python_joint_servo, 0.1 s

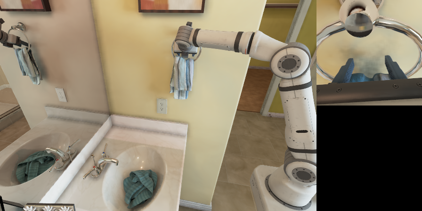R joints 23 19 72 -57 70 77, 553 -398 1463, 1 -86 -51, -100 -1 0, 66. Torso joints 604. Camera 499 548 1694, 18 -84 -51, -98 -21 0
arm.servo_j([0.398, 0.323, 1.251, -0.995, 1.223, 1.352])
arm.gripper.move(0.066)
torso.move(0.604)

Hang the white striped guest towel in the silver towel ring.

arm.servo_j([0.359, 0.295, 1.284, -1.093, 1.235, 1.405])
